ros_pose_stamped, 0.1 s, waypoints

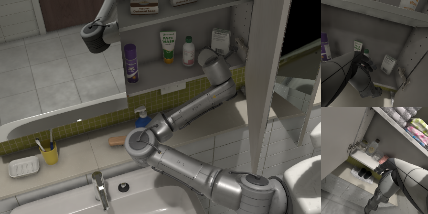R 575 -239 1403, 0 0 -100, 100 0 0, 104, tips 9 -10 133, 25 112 135, 7 113 135, -11 113 131. L 684 123 1363, 39 -63 -67, -87 -49 -5, 58, tips 13 -14 134, 25 -87 135, 6 -89 135, -11 -89 131. Camera -566 645 2489, 68 -16 -71, -25 -97 -3
right_pose: {position: {x: 0.5749, y: -0.2387, z: 1.4033}, orientation: {x: -0.707, y: -0.707, z: 0.001, w: 0.000}}
right_gripper: {position: 0.1037}
right_thumb: {thumb_x: 0.0088, thumb_y: -0.0099, thumb_z: 0.1331}
right_index: {index_x: 0.0249, index_y: 0.1122, index_z: 0.1349}
right_middle: {middle_x: 0.0065, middle_y: 0.1127, middle_z: 0.1354}
right_ring: {ring_x: -0.0114, ring_y: 0.1131, ring_z: 0.1314}
left_pose: {position: {x: 0.6844, y: 0.1233, z: 1.3626}, orientation: {x: 0.784, y: -0.469, z: 0.362, w: 0.185}}
left_gripper: {position: 0.0580}
left_thumb: {thumb_x: 0.0125, thumb_y: -0.0138, thumb_z: 0.1340}
left_index: {index_x: 0.0246, index_y: -0.0874, index_z: 0.1354}
left_middle: {middle_x: 0.0062, middle_y: -0.0886, middle_z: 0.1353}
left_ring: {ring_x: -0.0113, ring_y: -0.0889, ring_z: 0.1314}

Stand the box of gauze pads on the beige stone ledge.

right_pose: {position: {x: 0.5751, y: -0.2387, z: 1.4030}, orientation: {x: -0.707, y: -0.707, z: 0.000, w: 0.000}}
left_pose: {position: {x: 0.6880, y: 0.1247, z: 1.3655}, orientation: {x: 0.767, y: -0.525, z: 0.347, w: 0.125}}
left_thumb: {thumb_x: 0.0127, thumb_y: -0.0135, thumb_z: 0.1340}
left_index: {index_x: 0.0246, index_y: -0.0878, index_z: 0.1354}
left_middle: {middle_x: 0.0063, middle_y: -0.0899, middle_z: 0.1352}
left_ring: {ring_x: -0.0113, ring_y: -0.0898, ring_z: 0.1313}
